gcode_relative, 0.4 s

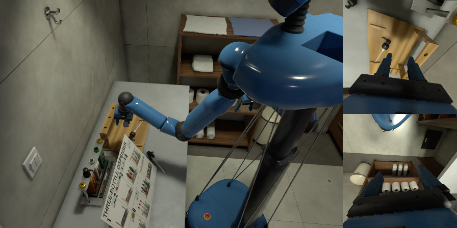R 250 -231 959, 24 -2 -97, 45 89 9, 94. L 567 443 1003, 31 0 -95, 59 78 20, 44. Base. Camera -352 888 1979, 56 -49 -67, -64 -77 2

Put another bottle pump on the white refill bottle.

T2 G91 G1 X11.9 Y-30.9 Z-79.0 A-10.9 B0.0 C-19.8 S43.9
